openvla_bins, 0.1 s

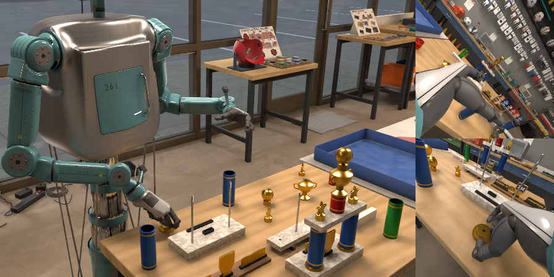R -129 271 1418, 21 76 62, 80 23 -55, 30, tips 16 16 107, 16 78 108, 6 43 74. L 89 -56 1616, -43 29 -86, -89 -29 35, 96, tips 15 12 123, 21 -106 124, 4 -106 125. Base. Camera 781, 1 -93 -36

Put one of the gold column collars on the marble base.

128 129 129 128 128 128 79 128 128 128 128 128 128 128 128 128 128 128 128 128 128 128 255 128 128 128 128 128 128 128 128 128 128 128 128
